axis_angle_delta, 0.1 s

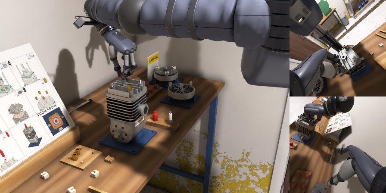R 601 -327 1093, 0 0 -100, 48 88 0, 96, tips 15 -12 123, 24 104 125, 7 106 125, -10 40 66, -21 39 59. L 494 -66 1018, 0 0 -100, 95 -30 0, 4, tips 15 -38 124, 24 -57 125, 6 -57 125, -10 -43 55, -22 -42 51. Base. Camera 176 841 1380, 24 -88 -42, -97 -25 -1

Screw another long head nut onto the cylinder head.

right position: 0.0 0.1 -0.1; rotation: -0.66 0.74 0.16 0.1; thumb: 0.0 0.0 0.0; index: 0.0 0.2 -0.1; middle: 0.0 0.0 0.0; ring: 0.0 0.0 0.0; little: 0.0 0.0 0.0
left position: -0.1 0.0 -0.1; rotation: 0.74 0.63 -0.21 0.2; gripper: 0.0; thumb: -0.1 -1.0 -0.4; index: -0.2 0.6 -0.2; middle: 0.0 0.4 -0.2; ring: 0.0 0.1 0.0; little: 0.0 0.0 0.0
base: 0.0 0.0 0.0
